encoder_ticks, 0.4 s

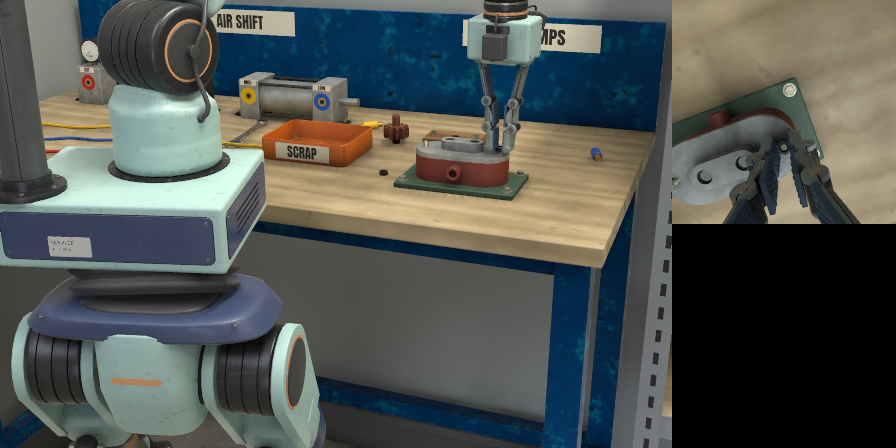R joints 32 39 -27 93 21 53 134, 365 -413 81, 1 0 -100, -36 -93 0, 12. Torso joints 358. Camera -1048 -367 487, 92 14 -36, 14 -99 -2
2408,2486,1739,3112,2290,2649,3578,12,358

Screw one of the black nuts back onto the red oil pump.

2409,2490,1739,3112,2293,2644,3579,27,357
